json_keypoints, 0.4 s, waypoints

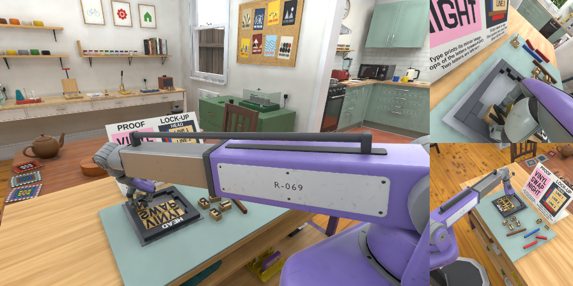R 661 343 42, -2 18 -98, 15 -97 -18, 9, tips 16 26 122, 15 67 123, 7 33 73, -8 29 66, -17 31 58. Base. Camera -33 394 550, 83 -41 -38, -43 -90 1
{"arm": {"points": [663.7, 321.5, 160.2, 658.9, 357.5, 44.9, 663.3, 329.3, 39.6], "thumb": [16.0, 25.7, 121.7], "index": [15.4, 66.5, 122.8], "middle": [6.6, 32.7, 73.2], "ring": [-7.9, 29.1, 65.8], "little": [-16.8, 30.9, 58.3]}, "base": [0.0, 0.0, 0.000]}

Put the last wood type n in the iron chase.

{"arm": {"points": [664.3, 321.3, 158.9, 659.7, 356.2, 43.5, 663.8, 330.1, 38.5], "thumb": [15.8, 25.7, 122.6], "index": [15.4, 65.5, 122.8], "middle": [6.5, 32.5, 73.7], "ring": [-7.1, 29.3, 65.8], "little": [-15.9, 30.9, 58.2]}, "base": [0.2, 0.0, 0.000]}
